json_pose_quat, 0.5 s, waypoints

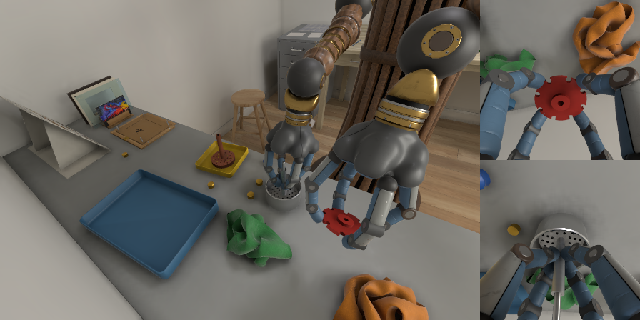R 701 -1 75, 24 -1 -97, 55 82 13, 9, tips 0 -14 178, 15 0 179, 0 14 178, -14 0 179. L 795 208 195, 42 -3 -91, -52 81 -26, 69, tips 0 46 179, 44 0 179, 0 -43 178, -45 0 178. Camera 1059 283 564, -46 -60 -66, -73 68 -12
{"right": {"position": [0.701, -0.001, 0.075], "rotation": [0.118, 0.296, 0.947, 0.034], "gripper": 0.009, "thumb": [0.000, -0.014, 0.178], "index": [0.015, 0.000, 0.179], "middle": [0.000, 0.014, 0.178], "ring": [-0.014, 0.000, 0.179]}, "left": {"position": [0.795, 0.208, 0.195], "rotation": [0.200, -0.298, 0.930, -0.078], "gripper": 0.069, "thumb": [0.000, 0.046, 0.179], "index": [0.044, 0.000, 0.179], "middle": [0.000, -0.043, 0.178], "ring": [-0.045, 0.000, 0.178]}}

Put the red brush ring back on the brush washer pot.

{"right": {"position": [0.701, -0.001, 0.081], "rotation": [0.122, 0.292, 0.948, 0.040], "gripper": 0.013, "thumb": [0.000, -0.018, 0.179], "index": [0.017, 0.001, 0.179], "middle": [0.000, 0.016, 0.179], "ring": [-0.016, 0.000, 0.180]}, "left": {"rotation": [0.196, -0.299, 0.931, -0.076], "gripper": 0.054, "thumb": [0.000, 0.037, 0.176], "index": [0.035, -0.001, 0.176], "middle": [-0.001, -0.029, 0.174], "ring": [-0.035, 0.000, 0.175]}}
